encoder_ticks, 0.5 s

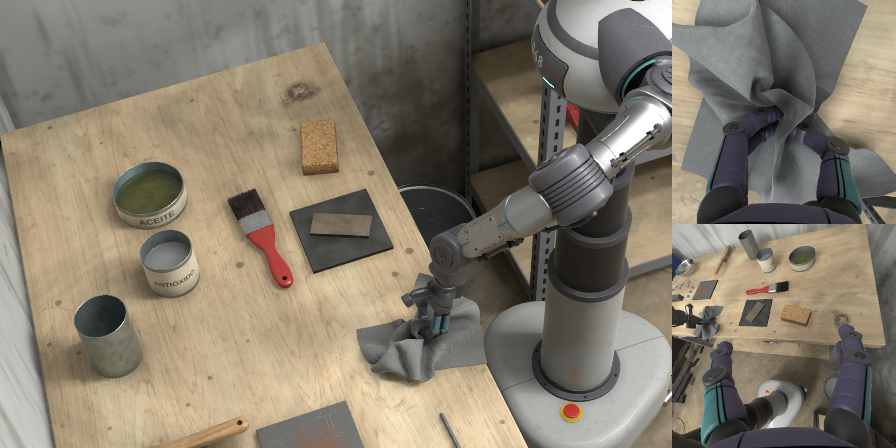R joints 153 110 82 144 -78 -86 126, 237 -270 313, 75 27 -60, 19 -96 -19, 83, tips 0 -50 96, 8 49 97, -8 49 97. L joints 106 32 30 91 80 30 -17, 412 227 12, 33 4 -94, 11 -99 0, 0, tips 0 6 92, 8 -5 94, -8 -6 94. Torso joints 422. Camera 730 1176 1436, -14 -64 -76, -95 31 -9
3786,3296,2976,3682,1164,1075,3477,83,0,-50,96,8,49,97,-8,49,97,3249,2415,2387,3081,2953,2390,1855,0,0,6,92,8,-5,94,-8,-6,94,422

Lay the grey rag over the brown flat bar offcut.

3786,3296,2976,3683,1164,1075,3477,83,0,-50,96,8,49,97,-8,49,97,3306,2432,2388,3117,2994,2420,1820,0,0,-9,85,8,9,88,-8,8,89,422
